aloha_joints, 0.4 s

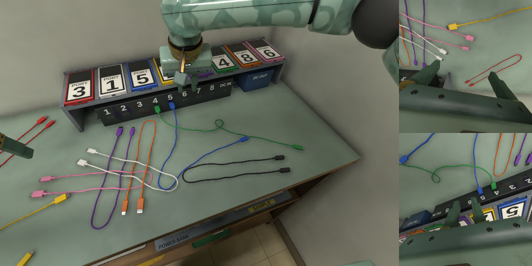R joints 115 14 -105 82 118 -89 95, 589 -39 971, 26 0 -97, 0 100 0, 26. L joints 64 81 -44 129 117 -110 81, 426 365 972, 26 1 -97, 0 100 0, 110. Torso joints 264. Base. Head -9 52. Camera 174 -11 1291, 61 -9 -78, -15 -99 0
[1.116, 1.421, -0.761, 2.259, 2.041, -1.924, 1.410, 1.00, 2.010, 0.238, -1.833, 1.435, 2.053, -1.557, 1.654, 0.23, 0.264, 0.000, 0.000, 0.000, -0.151, 0.900]

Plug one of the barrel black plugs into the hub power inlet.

[1.107, 1.437, -0.759, 2.260, 2.034, -1.902, 1.390, 1.00, 2.013, 0.230, -1.833, 1.435, 2.056, -1.559, 1.661, 0.23, 0.264, 0.006, -0.065, -0.150, -0.151, 0.900]
